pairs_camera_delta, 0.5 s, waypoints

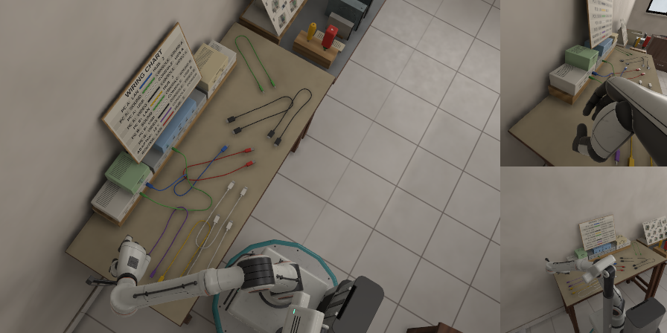R -469 318 1834, -47 14 87, 36 -87 33, 9, tips 24 45 155, 25 89 156, 9 62 105, -14 57 94, -30 55 84. Base. Camera 1973, 6 -33 -94

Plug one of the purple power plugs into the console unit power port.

position x=+27 y=+5 z=+16 rotation rx=+1.0 ry=-11.3 rz=-31.1 grip=-1 thumb thumb_x=-1 thumb_y=+0 thumb_z=+0 index index_x=+0 index_y=+0 index_z=+0 middle middle_x=+0 middle_y=+0 middle_z=+0 ring ring_x=+0 ring_y=+0 ring_z=+0 little little_x=+0 little_y=+0 little_z=+0 | base forward=+0 left=+0 turn_left=+0.0
